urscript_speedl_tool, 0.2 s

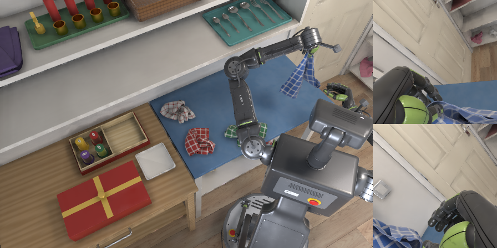R 612 1120 900, -76 14 64, 65 0 76, 21, tips 15 29 125, 21 65 125, 4 65 125, -12 66 121, -28 68 109. L 506 991 985, 4 100 8, -49 9 -87, 0, tips 17 -48 123, 21 -63 125, 3 -48 126, -12 -51 121, -28 -53 110. Base. Camera 2206, -3 84 54, 100 4 0

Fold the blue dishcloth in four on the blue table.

speedl(in_tool([0.020, -0.010, 0.013, -0.06, 0.04, 0.00]), a=5) # right
rq_move(197) # right
set_thumb([0.000, 0.000, 0.000]) # right
set_index([0.000, 0.000, 0.000]) # right
set_middle([0.000, 0.000, 0.000]) # right
set_ring([0.000, 0.000, 0.000]) # right
set_little([0.000, 0.000, 0.000]) # right
speedl(in_tool([-0.003, 0.000, 0.001, 0.00, 0.00, 0.00]), a=5) # left
rq_move(255) # left
set_thumb([0.000, 0.000, 0.000]) # left
set_index([0.000, 0.000, 0.000]) # left
set_middle([0.000, 0.000, 0.000]) # left
set_ring([0.000, 0.000, 0.000]) # left
set_little([0.000, 0.000, 0.000]) # left
set_base([0.000, 0.000, 0.00])
